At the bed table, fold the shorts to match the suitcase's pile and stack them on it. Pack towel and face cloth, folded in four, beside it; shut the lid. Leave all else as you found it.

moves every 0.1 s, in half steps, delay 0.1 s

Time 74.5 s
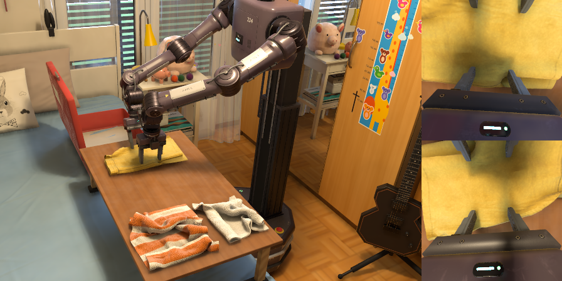C529 R438740659516594470412500452066e473654736 L452741633495599509588500548068e525645629

R504500501 L505504503
R504500501500500500493 L505504503502500501490
L506504502502500501490
L506502502500500500490
L506502502
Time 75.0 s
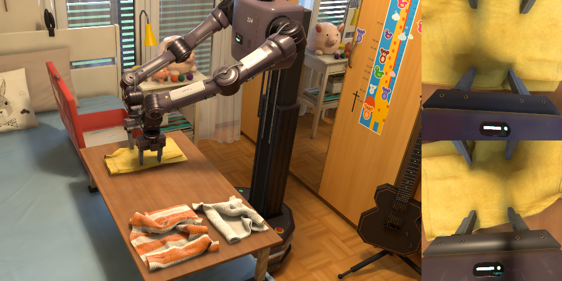C529 R438740659516594470412500452060e473654735 L452742634495599510588500548068e525645631

R503498502
R504502501 L506500502
R506504499 L506502502
R506504499
R503504500500500500490 L508502503500500500490
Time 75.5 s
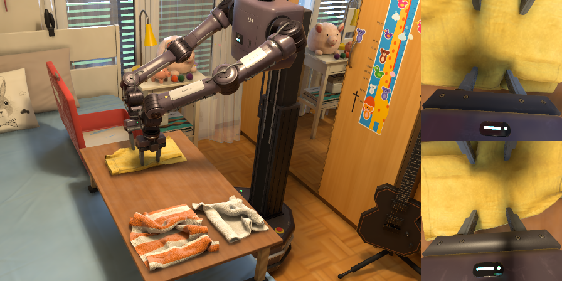C529 R439741659516594470412500452059e474654734 L451743634495599509588500548058e524645632

R503504500500500500490 L508502503500500500490
R503502500500500500490 L508504503500500500490
hold
hold
R503502502
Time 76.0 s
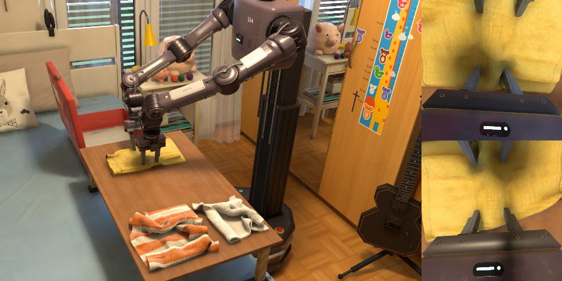C529 R439742658517594470412500452049e474653733 L451743634495599509588501548049e524645632

R503504502500500500490 L508502503500500500491
R503504502500500500490
R505502503500502500490
L506504502
R503504502500500500500
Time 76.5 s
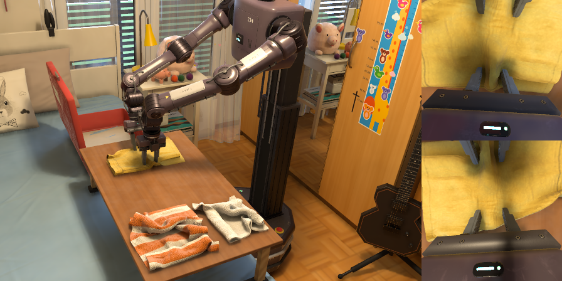C529 R439742658516594470412500452040e474653733 L452743634494599509588501548040e524645632

R503504502
R503504502500500500491 L506504502501498498492
hold
L509504501500500500500
L509502501
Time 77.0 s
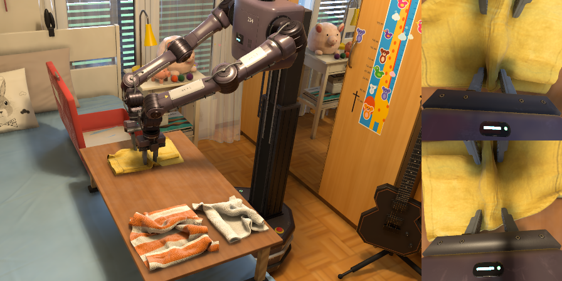C529 R439742658517594470412500452040e474653733 L451743634495599509588500548033e523644633

hold
L508504503
R504504505502500501491 L508504503501500498490
L509504501501500498490
L509504501500500500490
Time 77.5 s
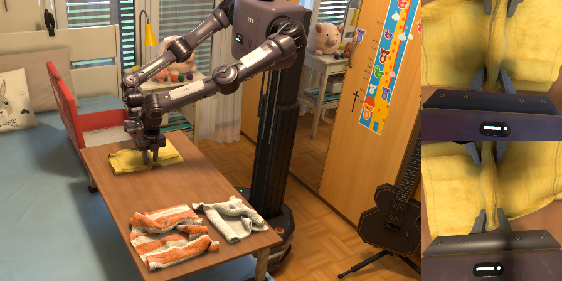C529 R439742658516594470412500452023e474653733 L451743634495599509588500548032e524645633

hold
R505506503
L508502503
R505504503500500500490 L508502503501500498492
R505506503500500500490 L506504502
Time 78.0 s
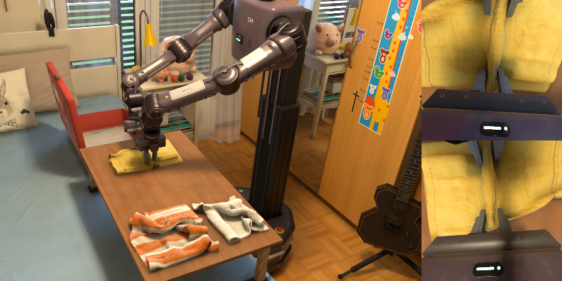C529 R439742658516594470412500452023e474653733 L452743634495599509588501548017e524645632

R505506503500500500490
hold
hold
R504506505
R504506505501502498492 L509502501500500500492
